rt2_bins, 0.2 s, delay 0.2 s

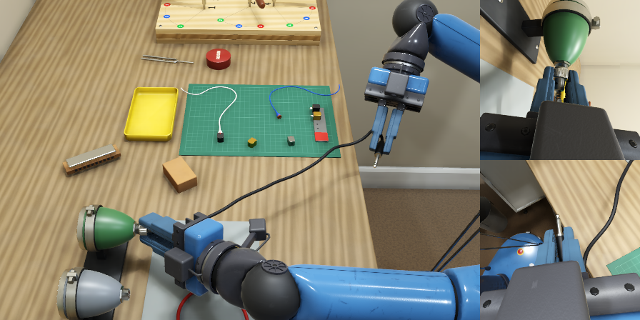R 327 -114 81, 30 70 -64, 92 -40 0, 11. L 699 43 72, 73 -65 -23, -3 -36 93, 18. Base. Camera 593 554 709, -3 -71 -70, -100 4 0

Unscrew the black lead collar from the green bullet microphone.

0 128 128 128 128 128 128 255 128 128 128 127 127 128 166 128 128 128
